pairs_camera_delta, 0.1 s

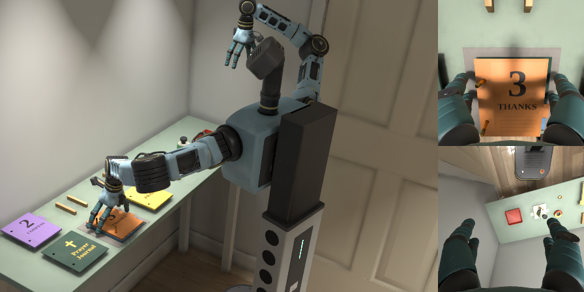R 90 -338 2073, -8 87 48, -69 30 -66, 112, tips 19 -66 131, 19 66 131, -19 66 131, -19 -66 131. L -371 241 1756, -23 81 54, 50 -38 78, 112, tips 19 74 127, 19 -74 127, -19 -74 127, -19 74 127. Base. Camera 1104, 8 -87 -48

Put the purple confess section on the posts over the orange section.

R: position x=+0 y=+0 z=+0 rotation rx=+0.0 ry=+0.0 rz=+0.0 thumb thumb_x=+0 thumb_y=+0 thumb_z=+0 index index_x=+0 index_y=+0 index_z=+0 middle middle_x=+0 middle_y=+0 middle_z=+0 ring ring_x=+0 ring_y=+0 ring_z=+0 | L: position x=-1 y=-15 z=-10 thumb thumb_x=+0 thumb_y=+0 thumb_z=+0 index index_x=+0 index_y=-1 index_z=+0 middle middle_x=+0 middle_y=+0 middle_z=+0 ring ring_x=+0 ring_y=+0 ring_z=+0 | base forward=+0 left=+0 turn_left=+0.0
